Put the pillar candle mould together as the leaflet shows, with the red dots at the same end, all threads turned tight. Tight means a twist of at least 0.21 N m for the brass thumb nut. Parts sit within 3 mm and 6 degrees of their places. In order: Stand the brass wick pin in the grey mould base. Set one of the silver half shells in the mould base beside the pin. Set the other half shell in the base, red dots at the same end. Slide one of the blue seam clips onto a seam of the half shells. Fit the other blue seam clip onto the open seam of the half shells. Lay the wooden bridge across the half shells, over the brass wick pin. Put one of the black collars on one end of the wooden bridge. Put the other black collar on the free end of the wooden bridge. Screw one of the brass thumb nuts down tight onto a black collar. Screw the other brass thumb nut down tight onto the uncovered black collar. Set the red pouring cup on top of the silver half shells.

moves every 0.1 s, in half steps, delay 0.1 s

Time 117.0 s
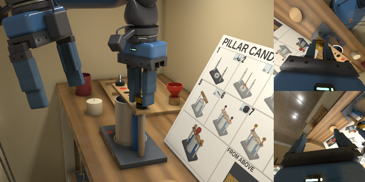C519 R468548379524597494537497593094e386529401 L501567423500600500435500576027e436504468

L498500499500620500500
L497500501500620500500
L497500501500618500500
L497500501500618500500
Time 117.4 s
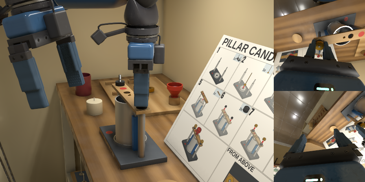C519 R468548379524597494537497593094e386529401 L501568423500600500519500598027e436504468

L497500501500620500500
L497500501500620500500
L497500501500618500500
L499500502500618500500
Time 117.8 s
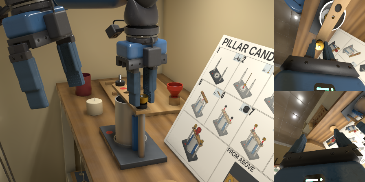C519 R468548379524597494537497593094e386529401 L501568423500600500588500547027e436504468

L499500502500620500500
L500500500500620500500
L500500500500618500500
L500500500500618500500
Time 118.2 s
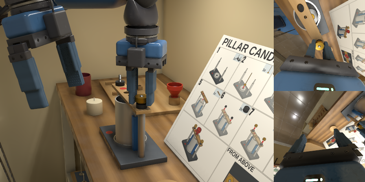C519 R468548379524597494537497593094e386529401 L501568423500600500592500460027e436504468

L499500502500620500500
L500500500500620500500
L500500500500618500513
L500500500500618500500
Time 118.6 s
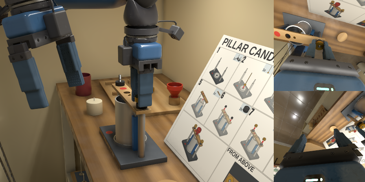C519 R468548379524597494537497593094e386529401 L501568423500600500526500403027e435504468

L500500500500602500500
L500500500500520500500
L500498500500430500500
L500498500500390500500
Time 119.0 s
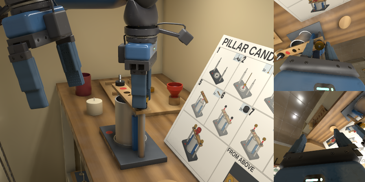C519 R468548379524597494537497593094e386529401 L501568423500600500487500401040e436504468

L497500501500382500500
L497500501500380500500
L500500500500380500500
L500498500500382500500
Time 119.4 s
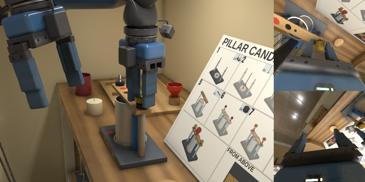C519 R468548379524597494537497593094e386529401 L501568423500600500569500428040e435504469

L500498500500382500500
L500500500500382500500
L500500500500380500500
L500500500500380500500
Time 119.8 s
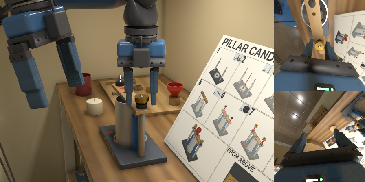C519 R468548379524597494537497593094e386529401 L501568423500600500600500509040e435504468

L500500500500382500500
L500500500500382500500
L500498500500382500500
L500498500500382500500
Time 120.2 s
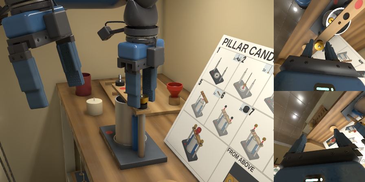C519 R468548379524597494537497593094e386529401 L501568423500600500555500584040e436504468

L500500500500380500500
L499500502500380500500
L500498500500382500500
L498500499500382500500
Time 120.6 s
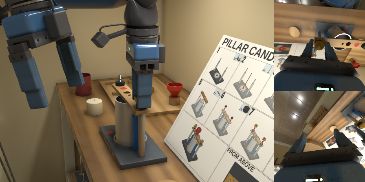C519 R468548379524597494537497593094e386529401 L501568423500600500479500598040e436504468

L498500499498380499500
L500500500498380499500
L500500500500382500500
L500500500500382500500
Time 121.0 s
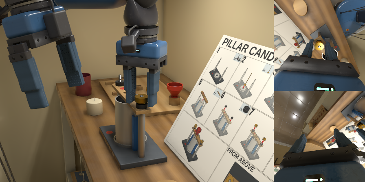C519 R468548379524597494537497593094e386529401 L501568423500600500410500545040e435504469

L500498500500382500481
L499498502500382500500
L500500500500388500500
L500500500500430500500
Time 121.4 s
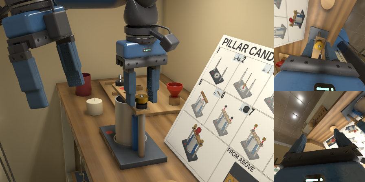C519 R468548379524597494537497593094e386529401 L501568423500600500414500449039e435504469

L500500500500476500500
hold
hold
L500498500500500500492
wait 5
L500496500
hold
hold
L500496500500550500500
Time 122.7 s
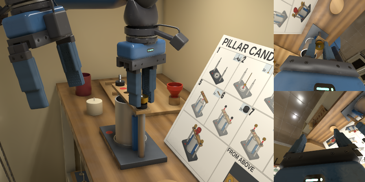C519 R468548379524597494537497593094e386529401 L501568423500600500426500432028e435504469

L500496500500600500500
L500496500500618500500
L500496500500618500500
L500496500500618500500
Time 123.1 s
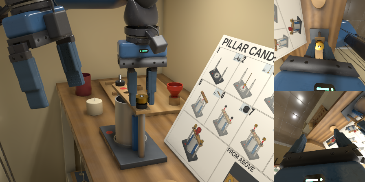C519 R468548379524597494537497593094e386529401 L501568423500600500400500496028e435504469

L500496500500620500500
L500496500500620500500
L500496500500620500500
L500496500500620500500
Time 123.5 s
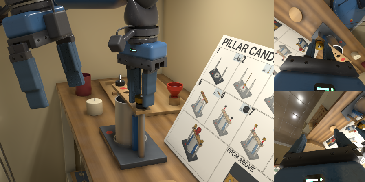C519 R468548379524597494537497593094e386529401 L501568423500600500435500576028e436504468

L500496500500618500500
L500496500500618500500
L500498500500620500500
L500498500500620500500
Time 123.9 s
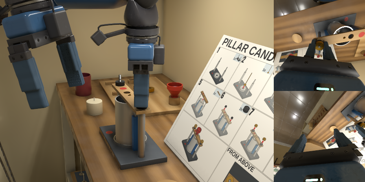C519 R468548379524597494537497593094e386529401 L501568423500600500519500598028e436504468

L500498500500618500500
L500498500500618500500
L500498500500620500500
L500498500500620500500
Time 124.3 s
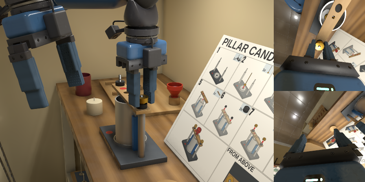C519 R468548379524597494537497593094e386529401 L501568423500600500588500547028e436504468

L500498500500620500500
L500498500500618500500
L500498500500618500500
L500498500500620500500
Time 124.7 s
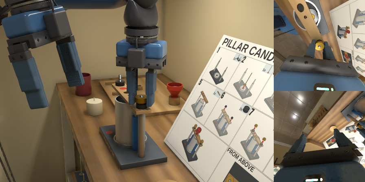C519 R468548379524597494537497593094e386529401 L501568423500600500592500460028e436504468

L500498500500620500500
L500498500500618500500
L500498500500618500512
L500498500500620500500
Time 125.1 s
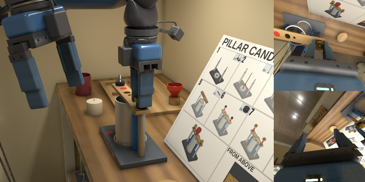C519 R468548379524597494537497593094e386529401 L501568423500600500526500403028e436504468

L500498500500604500500
L500498500500520500500
L498498499500430500500
L498500499500388500500
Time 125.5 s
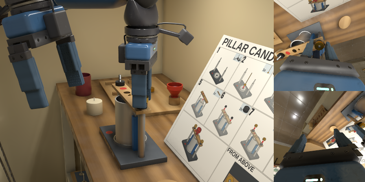C519 R468548379524597494537497593094e386529401 L501568423500600500487500401040e436504468

L499500502500382500500
L499500502500382500500
L499500502500380500500
L500500500500380500500
